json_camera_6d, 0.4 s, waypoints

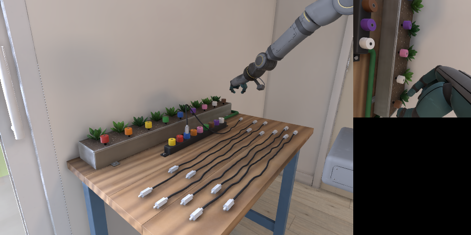R 291 -122 998, 27 48 84, -93 -8 35, 14, tips 13 21 104, 13 58 105, 6 37 62. Base. Camera 354, -1 -95 -30
{"arm": {"position": [0.291, -0.122, 0.998], "rotation": [-0.233, 0.874, -0.426, -0.935, -0.081, 0.347], "gripper": 0.014, "thumb": [0.013, 0.021, 0.104], "index": [0.013, 0.058, 0.105], "middle": [0.006, 0.037, 0.062]}, "base": [0.000, 0.000, 0.000]}

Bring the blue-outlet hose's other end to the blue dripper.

{"arm": {"position": [0.335, -0.005, 1.104], "rotation": [-0.359, 0.860, -0.364, -0.839, -0.126, 0.530], "gripper": 0.014, "thumb": [0.013, 0.021, 0.104], "index": [0.013, 0.057, 0.105], "middle": [0.005, 0.037, 0.062]}, "base": [0.000, 0.000, 0.000]}
